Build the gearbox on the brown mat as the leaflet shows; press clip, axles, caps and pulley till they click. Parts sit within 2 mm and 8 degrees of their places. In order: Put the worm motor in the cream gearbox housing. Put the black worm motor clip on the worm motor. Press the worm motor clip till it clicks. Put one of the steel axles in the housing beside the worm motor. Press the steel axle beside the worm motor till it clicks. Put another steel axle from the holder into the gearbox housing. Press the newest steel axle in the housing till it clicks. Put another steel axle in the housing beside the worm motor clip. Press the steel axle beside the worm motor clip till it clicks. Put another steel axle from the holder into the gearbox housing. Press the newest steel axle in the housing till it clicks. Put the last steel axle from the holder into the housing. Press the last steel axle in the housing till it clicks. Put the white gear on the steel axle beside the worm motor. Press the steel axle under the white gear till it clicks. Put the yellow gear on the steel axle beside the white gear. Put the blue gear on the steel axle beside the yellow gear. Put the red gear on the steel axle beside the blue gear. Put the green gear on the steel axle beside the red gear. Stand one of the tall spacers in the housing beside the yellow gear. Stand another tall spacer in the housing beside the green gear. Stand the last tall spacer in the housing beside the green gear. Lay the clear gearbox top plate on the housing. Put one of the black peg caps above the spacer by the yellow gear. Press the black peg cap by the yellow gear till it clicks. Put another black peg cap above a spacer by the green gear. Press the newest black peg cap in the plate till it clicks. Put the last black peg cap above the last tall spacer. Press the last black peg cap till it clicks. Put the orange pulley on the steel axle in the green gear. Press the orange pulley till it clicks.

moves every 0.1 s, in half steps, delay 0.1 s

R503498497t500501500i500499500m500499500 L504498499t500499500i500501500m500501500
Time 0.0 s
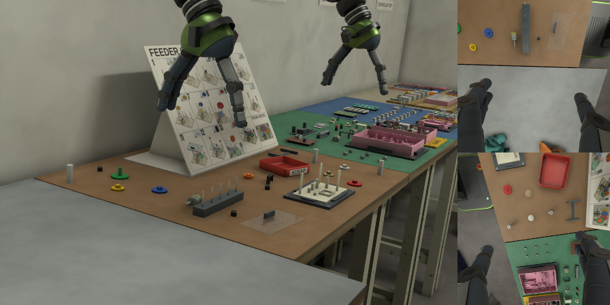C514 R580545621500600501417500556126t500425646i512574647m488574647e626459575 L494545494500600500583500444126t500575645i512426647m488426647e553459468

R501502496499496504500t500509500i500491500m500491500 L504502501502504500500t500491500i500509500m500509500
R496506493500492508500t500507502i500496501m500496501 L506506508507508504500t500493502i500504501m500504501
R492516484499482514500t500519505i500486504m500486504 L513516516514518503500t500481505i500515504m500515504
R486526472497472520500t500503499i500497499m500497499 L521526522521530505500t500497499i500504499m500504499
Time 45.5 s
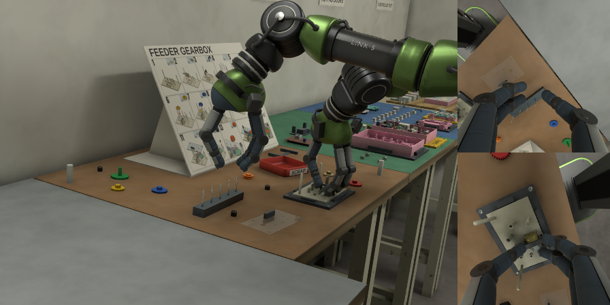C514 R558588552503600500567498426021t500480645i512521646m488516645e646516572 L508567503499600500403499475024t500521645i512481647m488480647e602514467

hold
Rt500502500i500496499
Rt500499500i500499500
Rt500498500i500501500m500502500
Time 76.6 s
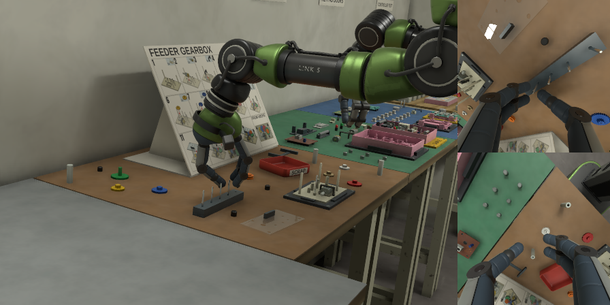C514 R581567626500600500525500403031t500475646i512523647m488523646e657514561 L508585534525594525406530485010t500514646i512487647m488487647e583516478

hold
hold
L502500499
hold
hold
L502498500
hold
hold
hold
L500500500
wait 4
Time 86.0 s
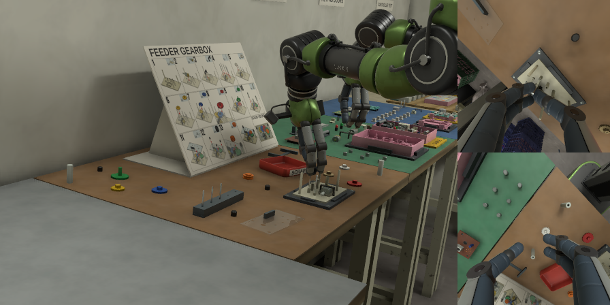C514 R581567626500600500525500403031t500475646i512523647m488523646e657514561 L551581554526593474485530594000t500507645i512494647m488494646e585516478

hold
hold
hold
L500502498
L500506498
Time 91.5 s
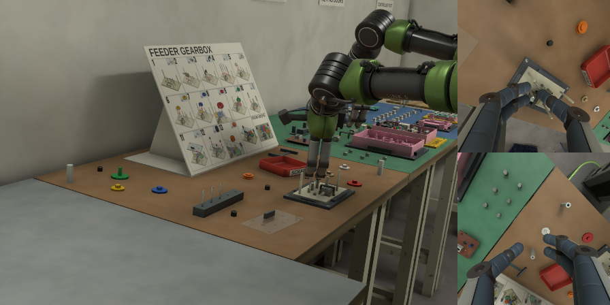C514 R581567626500600500525500403031t500475646i512523647m488523646e657514561 L550580549500596527502473596011t500515647i512487647m488487646e606511454

L488462491496502499500t500499498
L468464486490508498500
L448468479483516496500t500499499
L429476472475524494500
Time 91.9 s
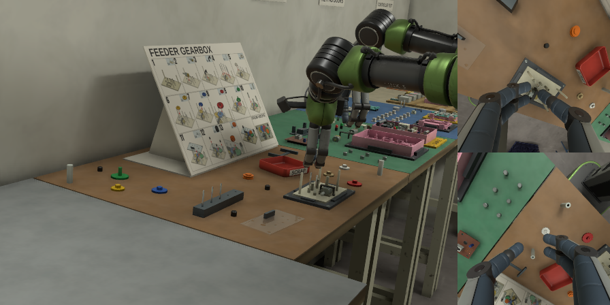C514 R581567626500600500525500403031t500475646i512523647m488523646e657514561 L548573548501597525503475597010t500515646i512487647m488487646e606511455

L416484465469528492500
L411490461467530494500
L409494459466530496500
L409498459466530498500
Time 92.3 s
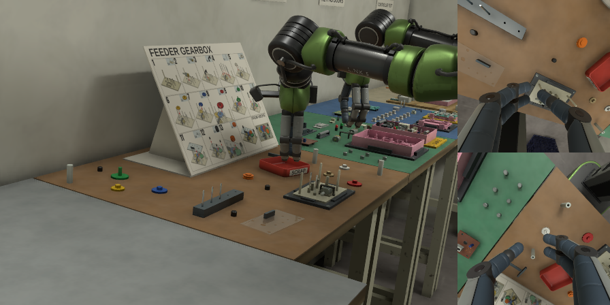C514 R581567626500600500525500403031t500475646i512523647m488523646e657514561 L536570542508599509517490598010t500514646i512487647m488487646e597515467

L411500459466530498500
L411502461465530500500
L411506461465532500500
L416508465468530502500
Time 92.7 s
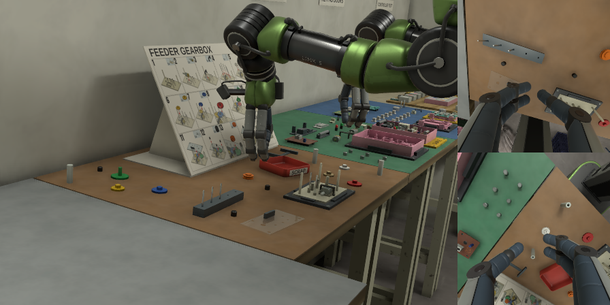C514 R581567626500600500525500403031t500475646i512523647m488523646e657514561 L520570535509599488534509594010t500514646i512487647m488487646e582515478

L426510467470526503500
L443512473476522504500
L460512480483516504500
L476510488489510503500
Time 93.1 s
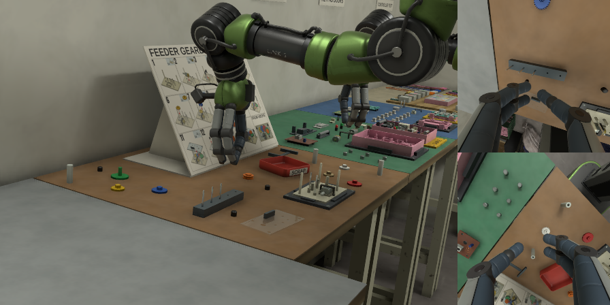C514 R581567626500600500525500403031t500475646i512523647m488523646e657514561 L507572529504595470548525584010t500514646i512487647m488487646e570514486

L487506493
L495502497498502501500
hold
hold
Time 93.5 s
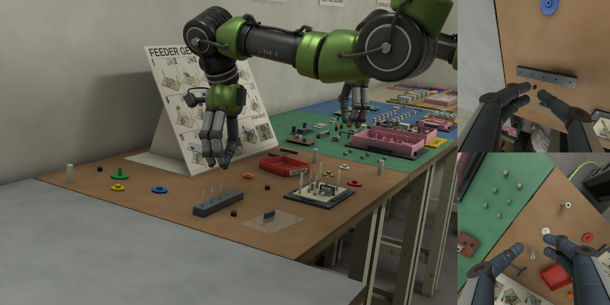C514 R581567626500600500525500403031t500475646i512523647m488523646e657514561 L503574527502594465551529581010t500514646i512487647m488487646e567513487

hold
L507510498
L512522495
L516534494
L514538493
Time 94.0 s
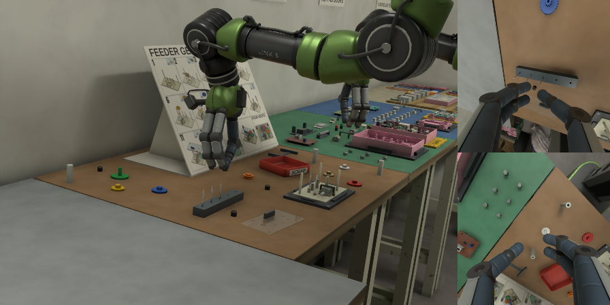C514 R581567626500600500525500403031t500475646i512523647m488523646e657514561 L504575527502594465551529581010t500514646i512487647m488487646e567513487

L510538494
L505536497
L502530499
L502522499
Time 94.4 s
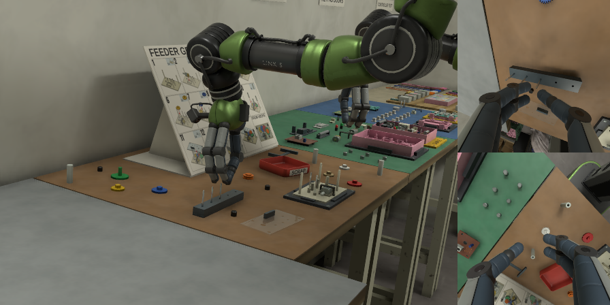C514 R581567626500600500525500403031t500475646i512523647m488523646e657514561 L506582526502594465551529581010t500514646i512487647m488487646e568513486

L502514499
hold
hold
hold
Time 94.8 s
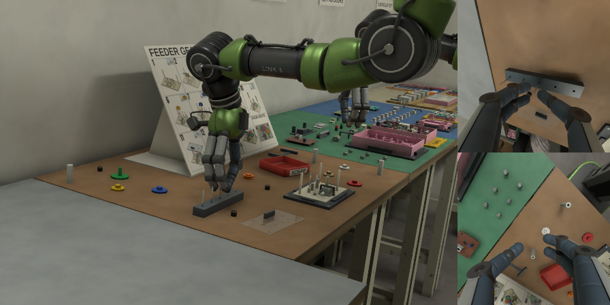C514 R581567626500600500525500403031t500475646i512523647m488523646e657514561 L506585526502594465551529581010t500514646i512487647m488487646e568513487

Lt500495500i500504500m500504500
Li500505500m500505500
Lt500495500i500505500
Lt500495500i500505500m500505500
Lt500495500i500505500m500505500
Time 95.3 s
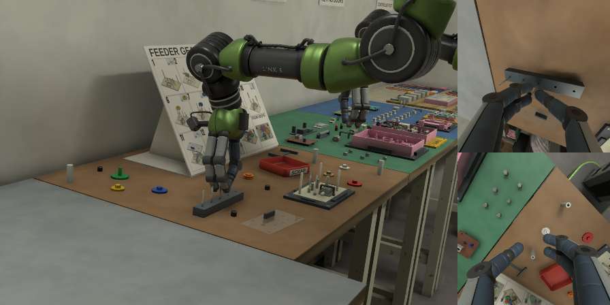C514 R581567626500600500525500403031t500475646i512523647m488523646e657514561 L506585526502594465551529581001t500510646i512491647m488491647e568513487

L502494500t500498499i500502499m500501499
L500488500t500499499m500500499
L500476500t500498499i500503499m500501500
L502468499
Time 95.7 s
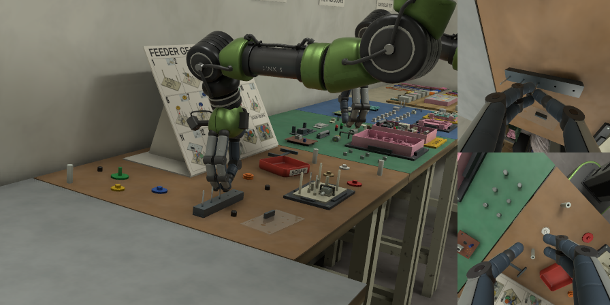C514 R581567626500600500525500403031t500475646i512523647m488523646e657514561 L506584526502594465551529581000t500507645i512493647m488494646e568513487

L508460500
L516458500
L524466502
L528476503
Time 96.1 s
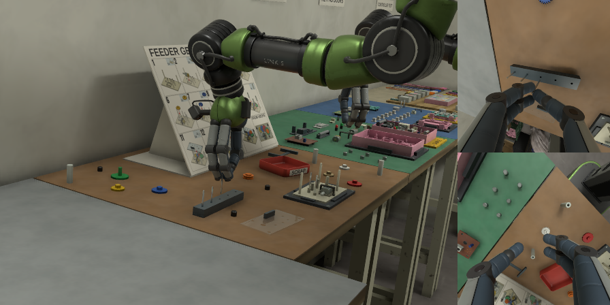C514 R581567626500600500525500403031t500475646i512523647m488523646e657514561 L506578526502594465551529581000t500507646i512494647m488495647e570513486

L522488503
hold
hold
hold
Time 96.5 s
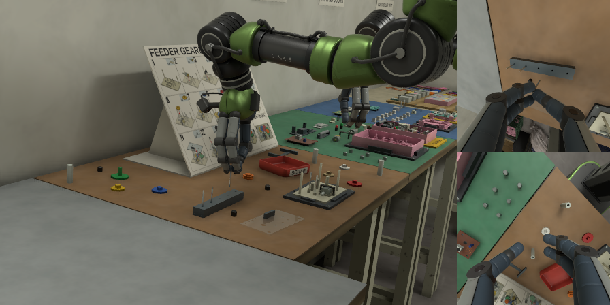C514 R581567626500600500525500403031t500475646i512523647m488523646e657514561 L510575527502594465551529581000t500507646i512494647m488495647e572514485

L504480501
L509460504500502500500
L525438515500508500500
L543430527500512500500
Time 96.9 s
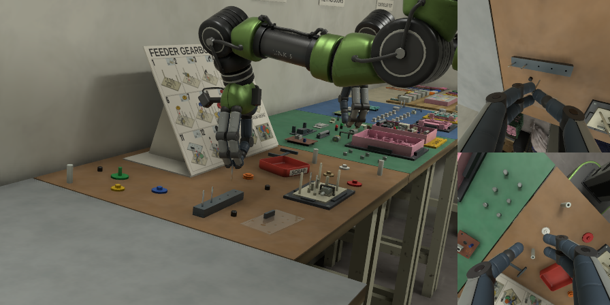C514 R581567626500600500525500403031t500475646i512523647m488523646e657514561 L511572528502594465552529580000t500507646i512494647m488495647e572514485

L566438543500516500500
L585454556500516500500
L599478564500518500500
L603496567500518500500
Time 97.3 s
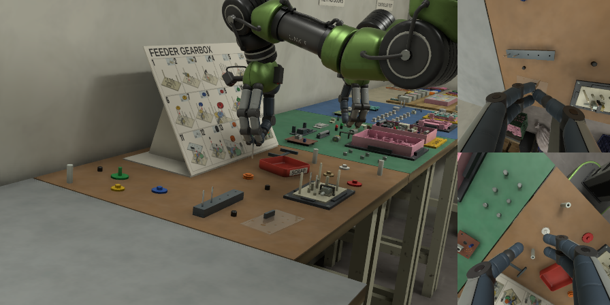C514 R581567626500600500525500403031t500475646i512523647m488523646e657514561 L521562535498594465559530575000t500507646i512494647m488495647e576515484

L603514567502518500500
L601526566502516500500
L598540563502516499500
L592550560502516499500
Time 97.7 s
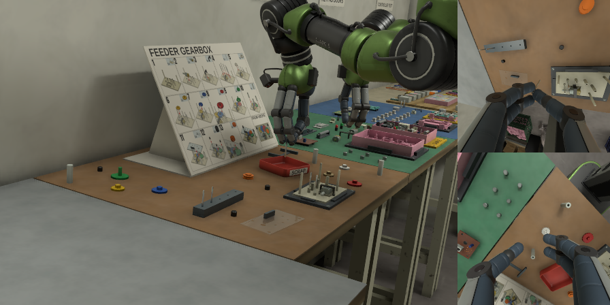C514 R581567626500600500525500403031t500475646i512523647m488523646e657514561 L538564547494594465566530569000t500507646i512494647m488495647e580515484

L580556551502516499500
L564558541502514500500
L543552527502510500500
L527542517502508500500
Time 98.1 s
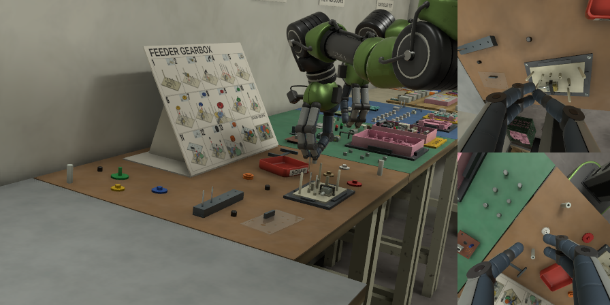C514 R581567626500600500525500403031t500475646i512523647m488523646e657514561 L551574555491594466572530563000t500507646i512494647m488495647e582515485

L513524507
hold
hold
hold
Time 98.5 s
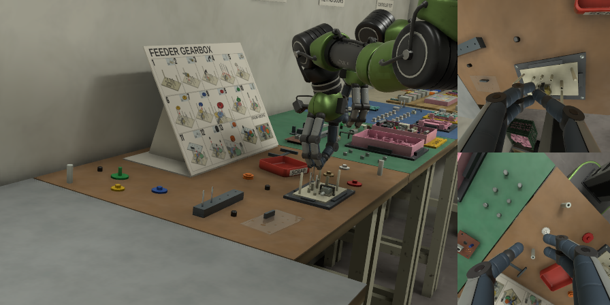C514 R581567626500600500525500403031t500475646i512523647m488523646e657514561 L553578557490594467573530561000t500507646i512494647m488495647e582515486

L502502500
L502504500
L502506500
hold
L500504498
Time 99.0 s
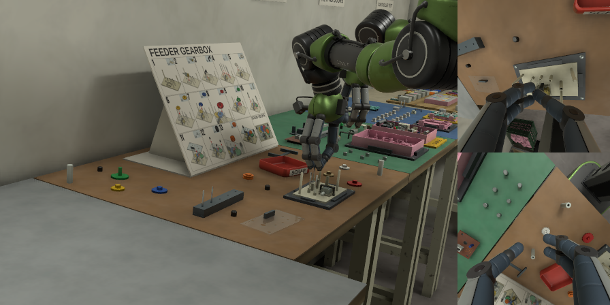C514 R581567626500600500525500403031t500475646i512523647m488523646e657514561 L554579557490594467574529561000t500507646i512494647m488495647e582515486

L501504496
L501506496
L503506497
hold
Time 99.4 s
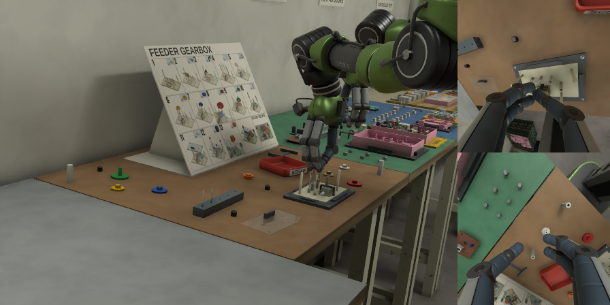C514 R581567626500600500525500403031t500475646i512523647m488523646e657514561 L554580557490594467574529561000t500507646i512494647m488495647e582515486

hold
hold
L500508498
L500516498
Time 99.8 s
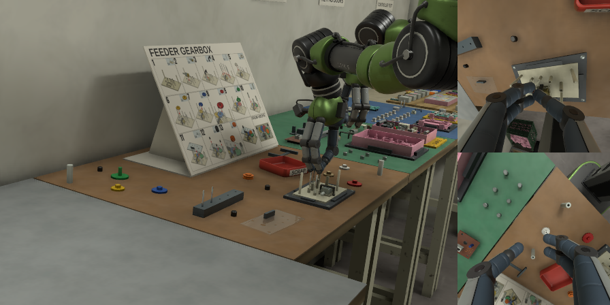C514 R581567626500600500525500403031t500475646i512523647m488523646e657514561 L554580557490594467573529561000t500507646i512494647m488495647e582515486

L500518498
L500514498
hold
hold
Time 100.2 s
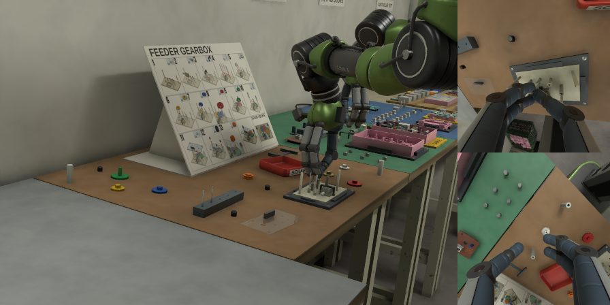C514 R581567626500600500525500403031t500475646i512523647m488523646e657514561 L554583557490594467574529561000t500507646i512494647m488495647e582515486

hold
Lt500499500i500502499
Li500501500
Lt500501500i500499500m500499500
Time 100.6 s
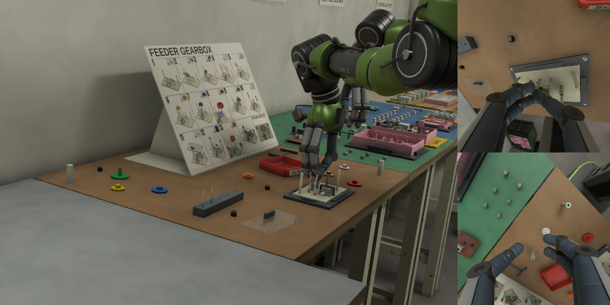C514 R581567626500600500525500403031t500475646i512523647m488523646e657514561 L554583557490594467573529561000t500507646i512494647m488495647e582515486

Lt500502500i500498500m500497500
Lt500504500i500496500m500496500
Lt500505500i500495500m500495500
Lt500505500m500495500
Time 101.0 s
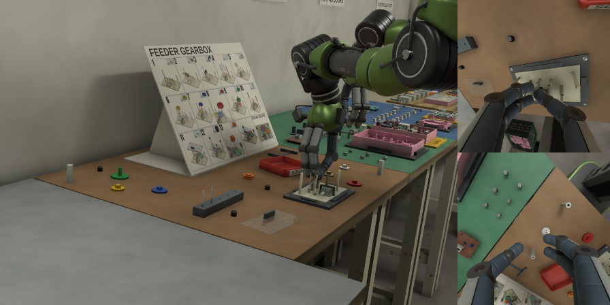C514 R581567626500600500525500403031t500475646i512523647m488523646e657514561 L554583557490594467574529561001t500509646i512491647m488492647e582515486

hold
Li500499499
hold
L500498500500500498500
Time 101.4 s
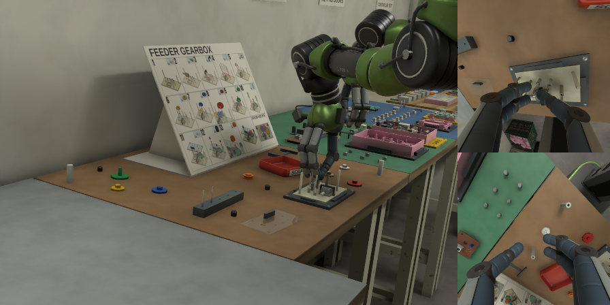C514 R581567626500600500525500403031t500475646i512523647m488523646e657514561 L554583557490594467574529561008t500513646i512488647m488488647e582515486

L500492498505504495500
L499486498511510490500
L497484495514514487500
L495484495516516483500
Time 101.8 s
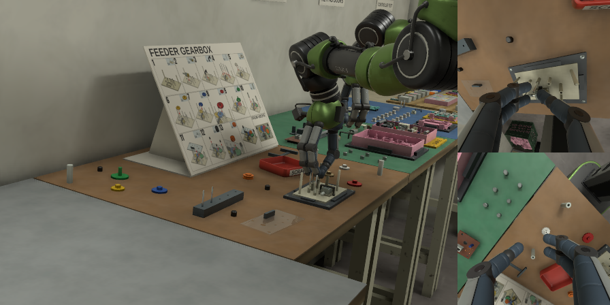C514 R581567626500600500525500403031t500475646i512523647m488523646e657514561 L554582557492595471576525560008t500513646i512488646m488488647e582515486

L497484495516518483500
L497486497519518482500
L495488497519518482500
L493490496519518482500
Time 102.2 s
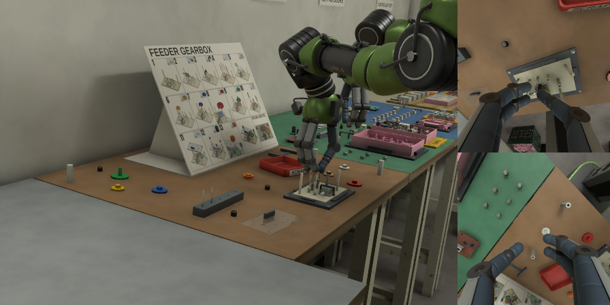C514 R581567626500600500525500403031t500475646i512523647m488523646e657514561 L553580557499598481584511553008t500513646i512488646m488488647e582515484

L491492496519518482500
L491492496519518482500
L488496497519518482500
L486498497519520482500
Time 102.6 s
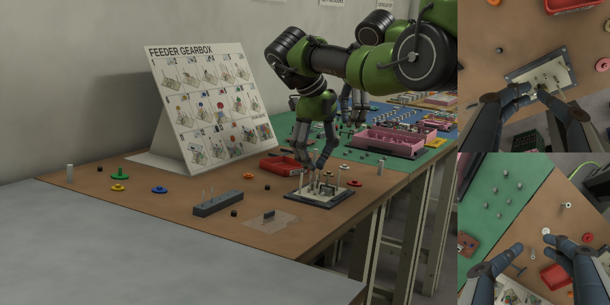C514 R581567626500600500525500403031t500475646i512523647m488523646e657514561 L551579557508599492589496545008t500513646i512488646m488488647e581515483

L486502497519520482500
L486502499519520480500
L488504499519520482500
L490504498516518483500
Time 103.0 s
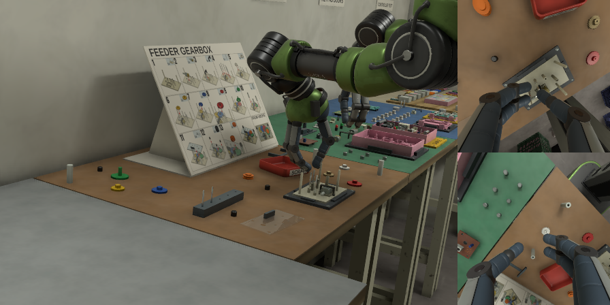C514 R581567626500600500525500403031t500475646i512523647m488523646e657514561 L549579557519598501593482533008t500513646i512488646m488488647e579515485

L495506497511512488500
L499508498
L503516497
L505524497
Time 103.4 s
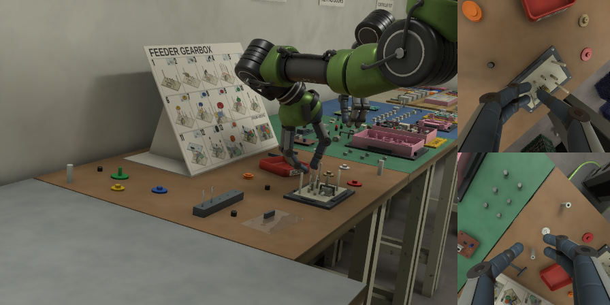C514 R581567626500600500525500403031t500475646i512523647m488523646e657514561 L548580557525597506593474525008t500513646i512488646m488488647e576514487

L505528495
L506536493
L506536493
hold
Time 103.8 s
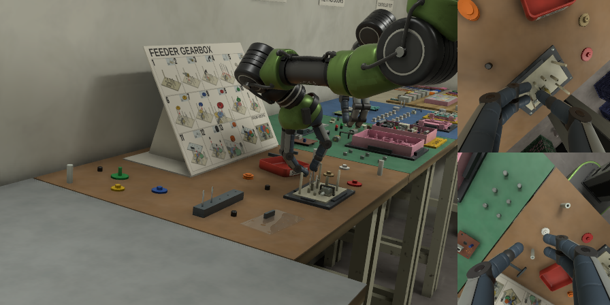C514 R581567625500600500525500403031t500475646i512523647m488523646e657514561 L549581557526596507593473524007t500512644i512488646m488488647e575514487

hold
Lt500502503
Lt500502504
hold
L503526495t500504503i500501500m500501500
L503514495t500504502
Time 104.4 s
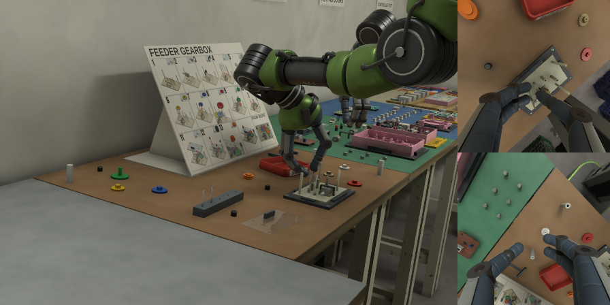C514 R581567625500600500525500403031t500475646i512523647m488523646e657514561 L549581557527596508593472524007t500512644i512488646m488488647e575514487

L501500496t500501501i500499500m500499500
L500486500
L500476500t500499501
L502466500t500500502
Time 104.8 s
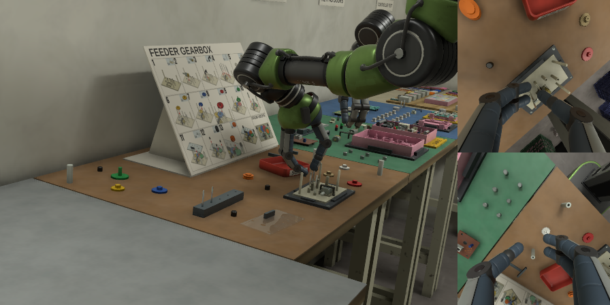C514 R581567626500600500525500403031t500475646i512523647m488523646e657514561 L548581557526596506593473525009t500514645i512487646m488488647e576514487

L501464496501498502500t500500501
L496466491505492505500
L480468481502484509500
L459470467497476514500
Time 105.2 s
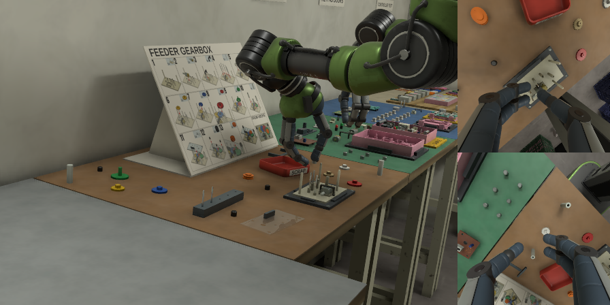C514 R581567626500600500525500403031t500475646i512523647m488523646e657514561 L548575556524597508593475527010t500514646i512487646m488487647e577515485

L439474454487472517500
L425480444481468520500
L418486438475468518500
L417492438473468518500
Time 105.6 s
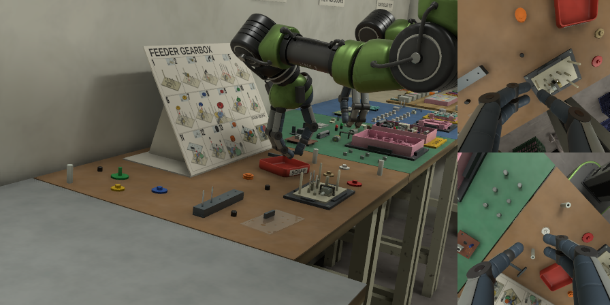C514 R581567626500600500525500403031t500475646i512523647m488523646e657514561 L537571548513599504589486543010t500514646i512487646m488487647e579515482

L417496438473466516500
L420500441473466516500
L422502441475464517500
L421504443474466514500
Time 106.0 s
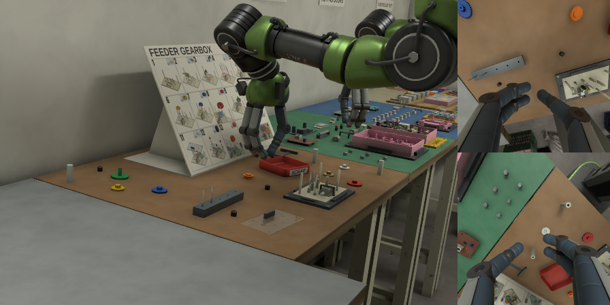C514 R581567626500600500525500403031t500475646i512523647m488523646e657514561 L523570538505599491579502561010t500514646i512487646m488487647e577515482

L421506443474464514500
L421506443474464512500
L427508445474466512500
L434510451477470509500
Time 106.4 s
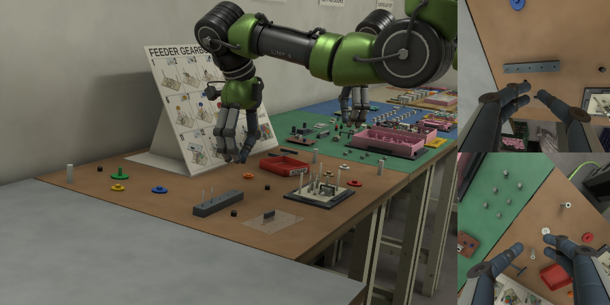C514 R581567626500600500525500403031t500475646i512523647m488523646e657514561 L510571528501597477564517575010t500514646i512487646m488487647e573514484

L448512462480476507500
L462512472484482504500
L476508482491488504500
hold
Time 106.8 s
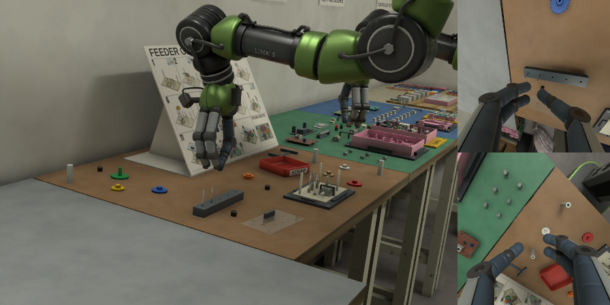C514 R581567626500600500525500403031t500475646i512523647m488523646e657514561 L501573521502594466553528580010t500514646i512487646m488487647e567513486

hold
hold
hold
L507512498
L512524495
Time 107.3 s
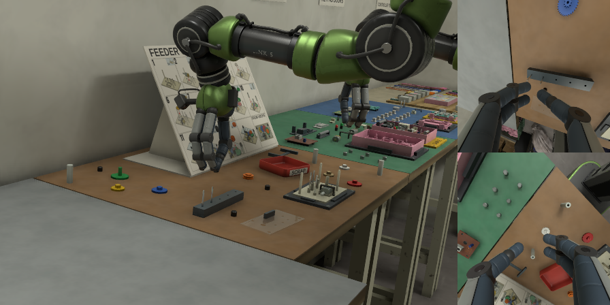C514 R581567626500600500525500403031t500475646i512523647m488523646e657514561 L500574521502594465551529581010t500514646i512487646m488487647e566513486

L514536493
L514538493
L510538494
L507536496
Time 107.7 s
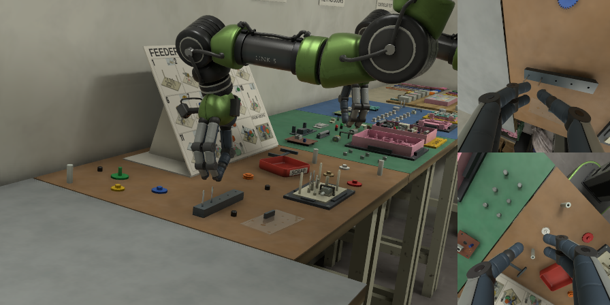C514 R581567626500600500525500403031t500475646i512523647m488523646e657514561 L501579520502594465551529581010t500514646i512487646m488487647e567513485

L502530499
L502522500
L500512500
hold
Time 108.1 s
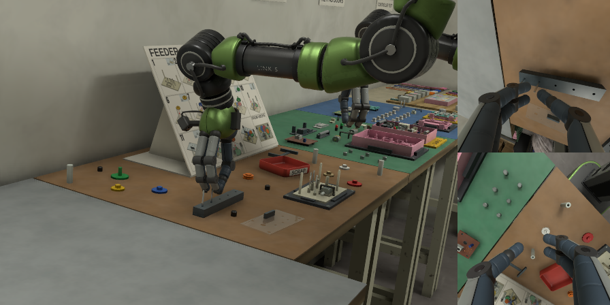C514 R581567626500600500525500403031t500475646i512523647m488523646e657514561 L502584520502594465551529581010t500514646i512487646m488487647e567513485

hold
hold
Lt500494500i500504500m500505500
hold
Lt500494500i500504500m500505500
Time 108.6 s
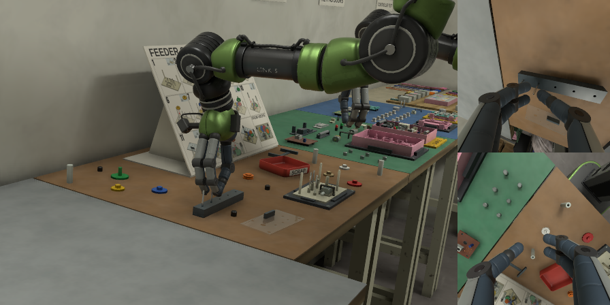C514 R581567626500600500525500403031t500475646i512523647m488523646e657514561 L502585520502594465551529581008t500513646i512487646m488488647e567513485

Lt500495500i500505500m500505500
L502496499m500504500
L502492499i500505500
L502484499t500498498i500500499m500501499
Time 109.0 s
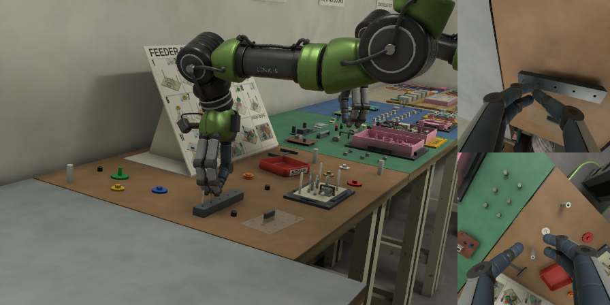C514 R581567626500600500525500403031t500475646i512523647m488523646e657514561 L502585520502594465551529581000t500506646i512492647m488494647e567513485

L502474500i500500499
L503464497
L505458489t500498500i500502500m500501500
L507460481
